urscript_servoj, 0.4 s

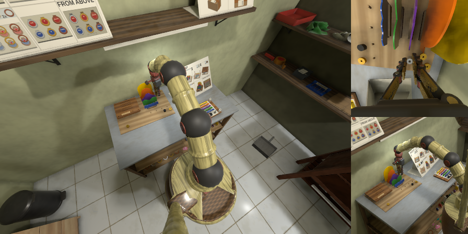R joints 6 44 20 60 0 56 78, 776 -74 71, 0 0 -100, 99 11 0, 15. Torso joints 191. Base. Camera 42 157 868, 46 -26 -85, -49 -87 0
servoj([0.0985, 0.7645, 0.3442, 1.0436, -0.0031, 0.9784, 1.3589])
rq_move(226)
set_torso([0.191])
set_base([0.000, 0.000, 0.0000])

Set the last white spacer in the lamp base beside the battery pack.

servoj([0.1406, 0.5961, 0.3872, 1.1917, -0.0019, 0.9517, 1.1731])
rq_move(254)
